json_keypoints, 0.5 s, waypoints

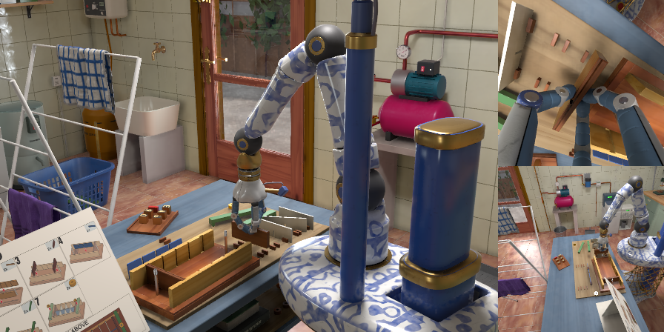R 370 83 82, 0 -1 -100, -19 98 -1, 6, tips 0 -16 146, 6 6 143, -6 6 143. Base. Camera -812 1000 785, 75 -58 -33, -62 -78 -2
{"arm": {"points": [369.4, 84.3, 201.8, 372.1, 70.7, 81.9, 367.2, 96.2, 81.7], "thumb": [0.0, -15.8, 145.6], "index": [5.8, 6.3, 143.2], "middle": [-5.6, 6.5, 142.8]}, "base": [0.0, 0.0, 0.000]}

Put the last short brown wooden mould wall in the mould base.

{"arm": {"points": [368.1, 83.7, 221.1, 371.6, 73.9, 101.1, 367.8, 93.5, 101.1], "thumb": [0.0, 1.2, 136.7], "index": [-8.1, -4.9, 132.2], "middle": [7.8, -3.8, 132.7]}, "base": [0.6, -0.4, 0.000]}
